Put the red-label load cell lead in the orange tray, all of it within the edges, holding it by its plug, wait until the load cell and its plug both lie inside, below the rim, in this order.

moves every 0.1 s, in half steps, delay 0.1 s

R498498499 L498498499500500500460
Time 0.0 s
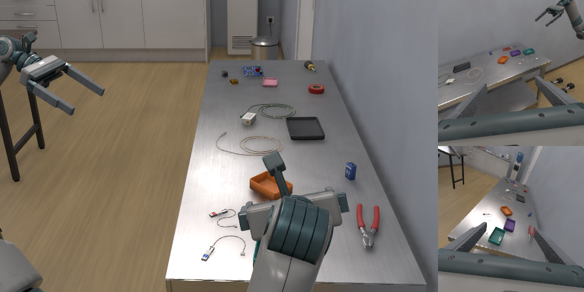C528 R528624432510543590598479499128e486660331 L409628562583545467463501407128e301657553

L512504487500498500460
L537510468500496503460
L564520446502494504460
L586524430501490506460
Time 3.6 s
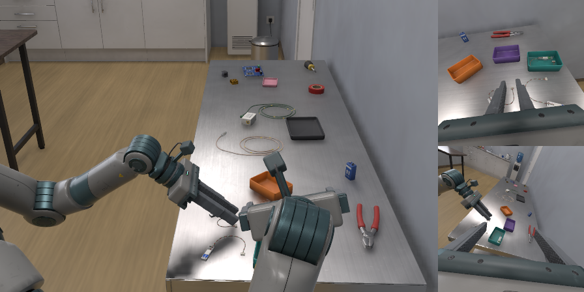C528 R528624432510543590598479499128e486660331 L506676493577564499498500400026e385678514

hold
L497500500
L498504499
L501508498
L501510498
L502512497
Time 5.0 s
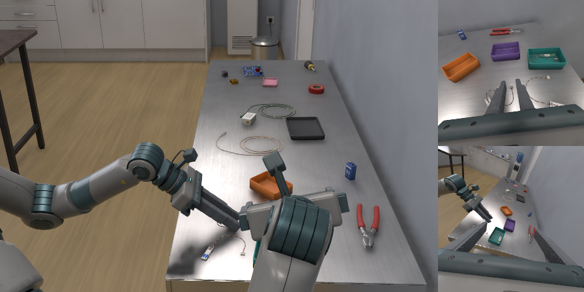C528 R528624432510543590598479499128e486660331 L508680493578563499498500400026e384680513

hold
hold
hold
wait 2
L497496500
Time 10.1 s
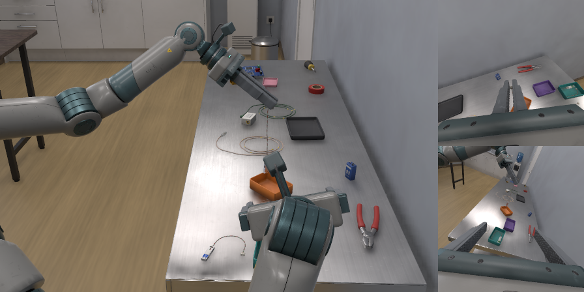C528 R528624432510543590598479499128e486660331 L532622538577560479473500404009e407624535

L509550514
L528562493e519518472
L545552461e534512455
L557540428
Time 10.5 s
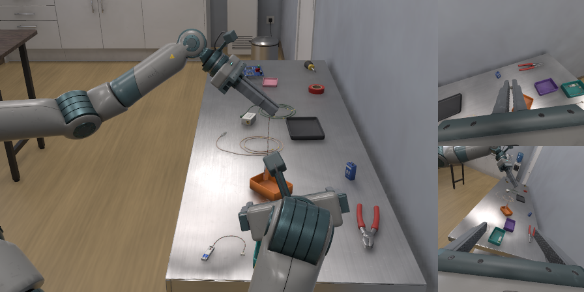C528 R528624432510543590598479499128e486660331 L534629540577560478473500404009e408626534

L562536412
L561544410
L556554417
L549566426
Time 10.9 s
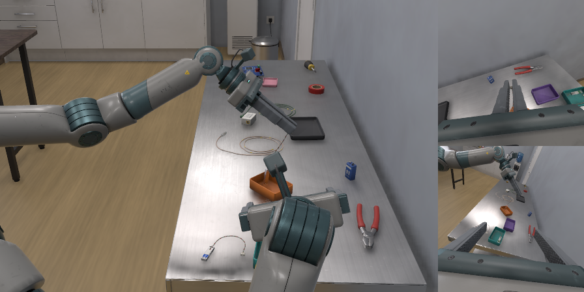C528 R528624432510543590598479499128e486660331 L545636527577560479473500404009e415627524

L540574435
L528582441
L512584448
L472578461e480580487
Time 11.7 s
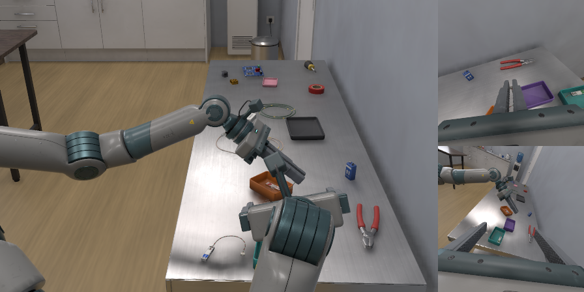C528 R528624432510543590598479499128e486660331 L545661510578559480474501403009e412647516

L383528572
L399520594e420536559
L415516609e432518556
L445512619e458494548
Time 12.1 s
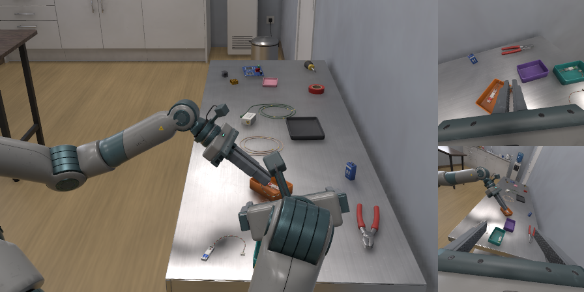C528 R528624432510543590598479499128e486660331 L526666520578559479474501403009e395659527

L476510620
L516506588
L546504542500500500500
L561508486
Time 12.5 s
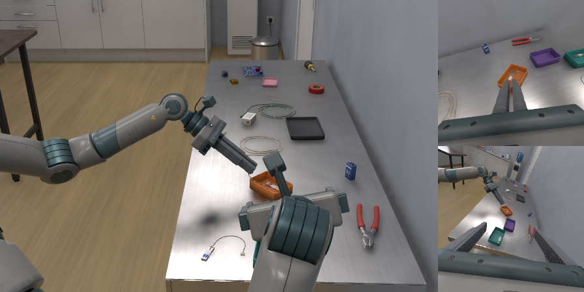C528 R528624432510543590598479499128e486660331 L521669539577559478473500404009e390657534

L559512452
L540520450
L519526469
L504528488
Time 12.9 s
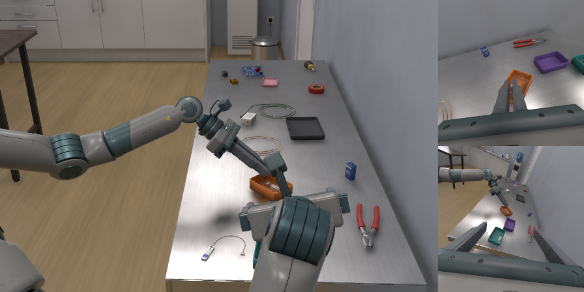C528 R528624432510543590598479499128e486660331 L530671535577560478473500404009e398653529

L500524497
L498514499
hold
hold
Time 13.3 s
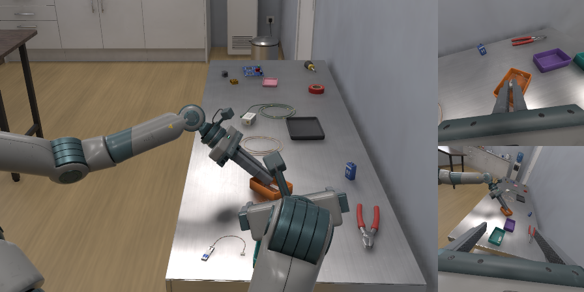C528 R528624432510543590598479499128e486660331 L531676534577560478473500404009e398654528

L496498499
hold
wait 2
L497498500500500500510
hold
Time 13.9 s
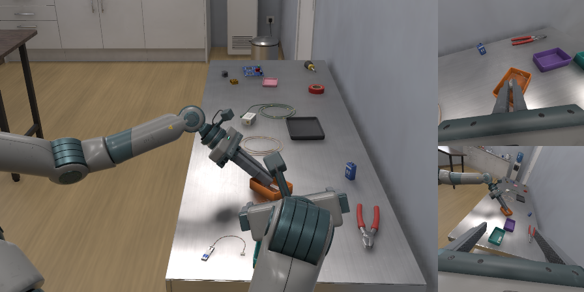C528 R528624432510543590598479499128e486660331 L531676534577559478473500404009e398655528

hold
L498496499
hold
hold
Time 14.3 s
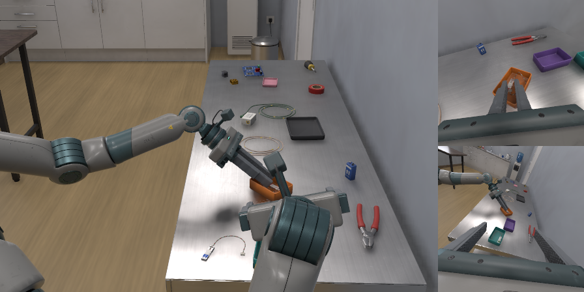C528 R528624432510543590598479499128e486660331 L531676534577560478473500404019e398654528

hold
hold
hold
L494482501
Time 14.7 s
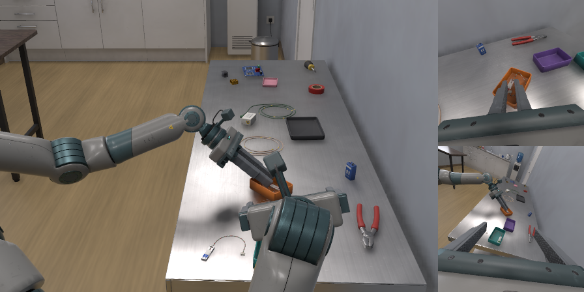C528 R528624432510543590598479499128e486660331 L531676534577560478473500404019e398654527

L489464502
L478434506e496486515
L463414509e489484524
L446402514e479486534
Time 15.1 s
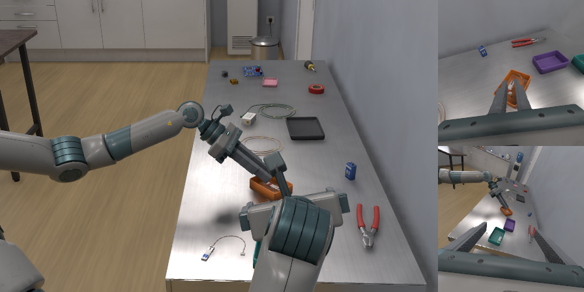C528 R528624432510543590598479499128e486660331 L530671534577560478473500404019e398653529

L433406519
L419418521
L411430525
L413448522
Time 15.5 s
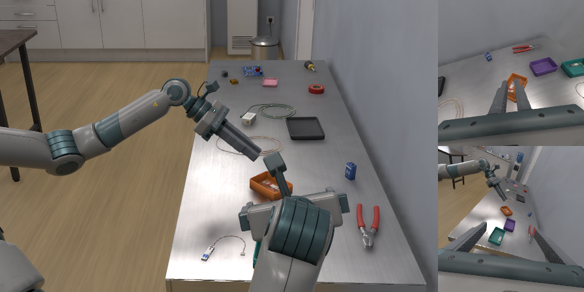C528 R528624432510543590598479499128e486660331 L521656537578559479473501404019e392652536

L425462519
L452478511
L474490505
hold
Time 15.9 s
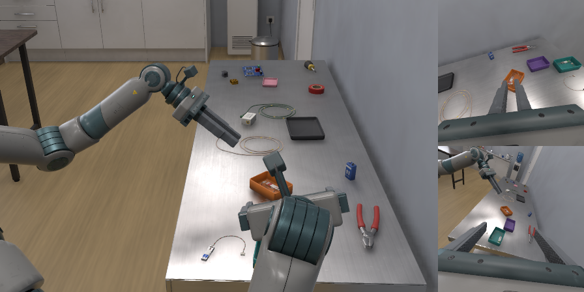C528 R528624432510543590598479499128e486660331 L508648540578559479473500404019e384653542

hold
L497498500
hold
hold
hold
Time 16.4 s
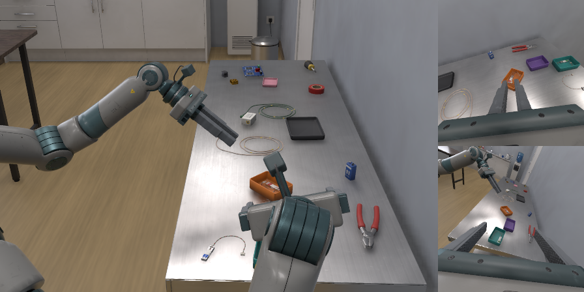C528 R528624432510543590598479499128e486660331 L507648540577560478473500404019e383653542

hold
hold
hold
hold
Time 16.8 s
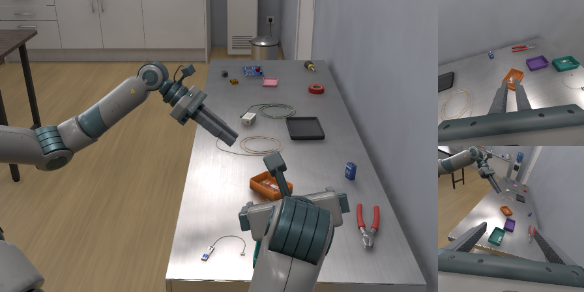C528 R528624432510543590598479499128e486660331 L507648540577560478473500404019e383653542

hold
hold
hold
hold
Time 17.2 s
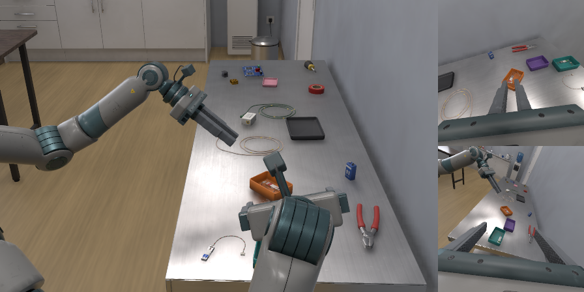C528 R528624432510543590598479499128e486660331 L507648540577560478473500404019e384653542

done
